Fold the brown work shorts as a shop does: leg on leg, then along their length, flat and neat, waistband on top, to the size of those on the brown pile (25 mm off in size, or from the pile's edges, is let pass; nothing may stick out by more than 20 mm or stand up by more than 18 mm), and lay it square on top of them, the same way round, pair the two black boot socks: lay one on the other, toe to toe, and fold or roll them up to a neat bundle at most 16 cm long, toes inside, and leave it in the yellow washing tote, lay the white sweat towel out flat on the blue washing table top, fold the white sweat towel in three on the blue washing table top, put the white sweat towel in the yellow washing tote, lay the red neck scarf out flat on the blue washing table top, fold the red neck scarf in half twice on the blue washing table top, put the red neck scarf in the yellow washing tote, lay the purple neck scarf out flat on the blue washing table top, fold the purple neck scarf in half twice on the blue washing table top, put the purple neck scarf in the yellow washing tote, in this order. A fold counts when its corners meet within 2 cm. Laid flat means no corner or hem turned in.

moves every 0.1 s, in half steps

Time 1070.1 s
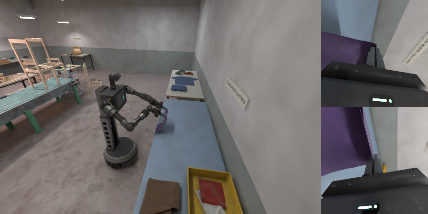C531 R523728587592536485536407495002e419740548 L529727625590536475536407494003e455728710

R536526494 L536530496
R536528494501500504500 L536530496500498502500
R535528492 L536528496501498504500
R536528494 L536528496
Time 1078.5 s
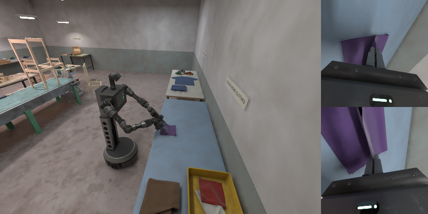C531 R522780582576565499565424499002e412751551 L523780620575565489565424499003e444744694

R474524502499500506500 L474524502499500506500
R478522501501500506500 L478522501501500506500
R482520501501500506500 L482518501501500506500
R488514500 L486514498
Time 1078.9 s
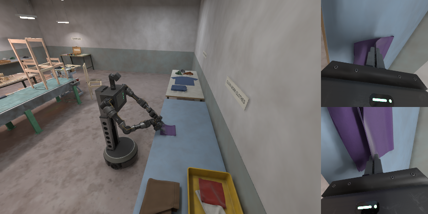C531 R518784583573569499569427499002e409753551 L518784620572568489569427499003e441748694

R492508501498500502500 L492510499
R494506501 L496506501500500502500
R498504500500500502500
hold
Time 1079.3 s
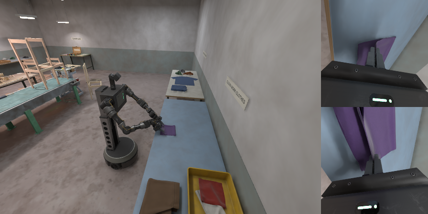C531 R516786583572569499569428499002e408754551 L517786620571569489570428499003e441748694

hold
hold
R498500500 L498500500
L498502500
R496504501 L496506501
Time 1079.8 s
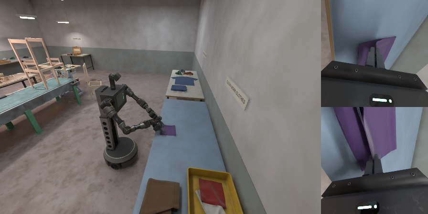C531 R516786583572570499570428499002e408754551 L517786620571569489570428499003e441748694

R496508501 L496508501
R494510501 L494508501
R494508501 L494508501
R496506501 L496508501
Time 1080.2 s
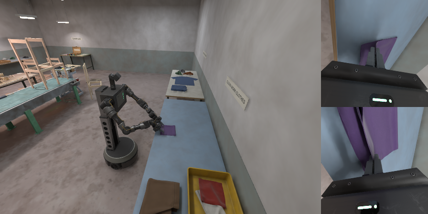C531 R515788583572570499570428499002e407755551 L516788620571569489570428499003e440749695

R498504500
L498502500
hold
hold
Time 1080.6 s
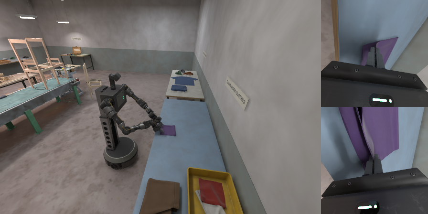C531 R515788583572570499570428499002e407755551 L515789620571569489570428499003e440749695

hold
R502498500500500500510 L502498500500500500510
R504496499500500500514 L504496501500500500513
R506494501 L506492501
R506492501500500500510 L506492501500500500507
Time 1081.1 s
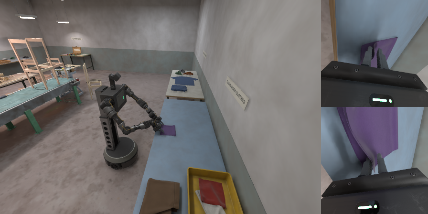C531 R516788583572570499570428499016e408754551 L516788620571569489570428499016e440749695

R504492501 L506494499
R504494499 L504496499
L502496500
hold
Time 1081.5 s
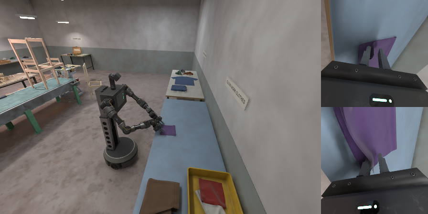C531 R517787583572570499570428499022e409754551 L517787620571569489570428499023e441748694

hold
hold
R498498500
R496498501 L496500501
R492500501 L492498499
